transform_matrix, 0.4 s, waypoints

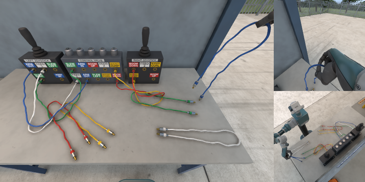R 509 -392 406, 50 20 -84, 35 -94 -1, 0, tips 19 36 106, 19 52 108, 6 45 63, -11 43 56, -22 42 51. Base. Head 0 47. Camera 132 -5 518, 68 0 -73, 0 -100 0
matrix: 0.792 0.347 0.502 0.509 0.285 -0.938 0.200 -0.392 0.540 -0.015 -0.841 0.406; gripper: 0.000; thumb: 0.019 0.036 0.106; index: 0.019 0.052 0.108; middle: 0.006 0.045 0.063; ring: -0.011 0.043 0.056; little: -0.022 0.042 0.051
base: 0.000 0.000 0.000
head: 0.000 0.821

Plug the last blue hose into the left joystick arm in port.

matrix: 0.791 0.347 0.503 0.509 0.285 -0.938 0.200 -0.393 0.541 -0.015 -0.841 0.406; thumb: 0.019 0.051 0.098; index: 0.022 0.038 0.099; little: -0.021 0.041 0.052
